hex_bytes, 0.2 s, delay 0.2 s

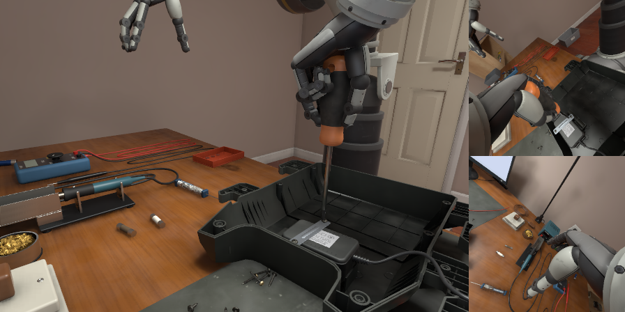R -128 -26 537, 0 100 0, -77 0 -63, 81, tips 13 -10 103, 18 89 104, 3 90 105, -11 90 102, -24 88 86. L 118 61 343, 14 99 3, 57 -6 -82, 20, tips 12 -23 104, 20 -55 105, 5 -57 104, -9 -36 47, -18 -35 43. Camera 254, 0 30 95, 100 -1 0

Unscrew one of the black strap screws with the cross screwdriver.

7FF8008008008008000008008008008008008008008008008008008008008008008007FA81F800800800F13800800800800800800800800800800800800800800800
